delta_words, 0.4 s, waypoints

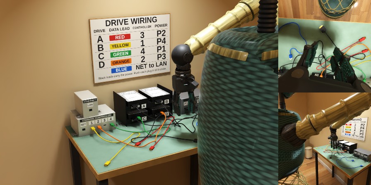R 173 490 1305, 5 100 5, -97 6 -22, 49. Base. Camera 619, -1 30 95, 100 3 0

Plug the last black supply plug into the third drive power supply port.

R right 14 down 39 near 30 tipnear 1 ccw 40 tipleft 3 open 4 B500500500
